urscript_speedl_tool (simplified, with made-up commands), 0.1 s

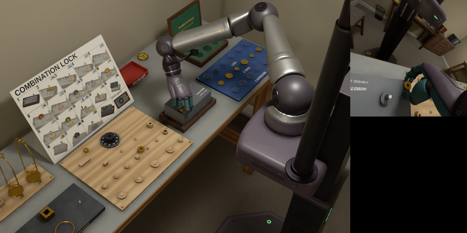R 36 1187 1213, -1 100 0, 46 0 -89, 28, tips 15 26 124, 24 68 126, 7 68 125, -10 40 66, -22 39 59. Base. Camera 1272, 0 71 70, 100 0 0

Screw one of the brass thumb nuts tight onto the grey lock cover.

speedl(in_tool([-0.003, -0.003, 0.000, -0.01, 0.00, -1.92]), a=5)
rq_move(183)
set_thumb([0.000, 0.000, 0.000])
set_index([0.000, 0.000, 0.000])
set_middle([0.000, 0.000, 0.000])
set_ring([0.000, 0.000, 0.000])
set_little([0.000, 0.000, 0.000])
set_base([0.000, 0.000, 0.00])
